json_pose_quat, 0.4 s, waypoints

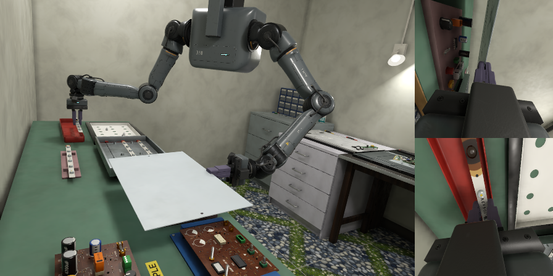R 339 -626 75, 0 1 -100, -87 48 1, 16. L 481 277 103, 87 -50 0, 0 0 100, 1. Base. Camera 1191 664 414, -84 -49 -24, -52 84 11
{"right": {"position": [0.339, -0.626, 0.075], "rotation": [0.000, -0.508, 0.862, 0.004], "gripper": 0.016}, "left": {"position": [0.481, 0.277, 0.103], "rotation": [0.611, 0.614, 0.353, 0.354], "gripper": 0.001}, "base": [0.000, 0.000, 0.000]}

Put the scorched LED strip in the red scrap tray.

{"right": {"position": [0.317, -0.711, 0.061], "rotation": [-0.001, -0.507, 0.862, 0.002], "gripper": 0.000}, "left": {"position": [0.481, 0.276, 0.104], "rotation": [0.614, 0.610, 0.351, 0.357], "gripper": 0.000}}
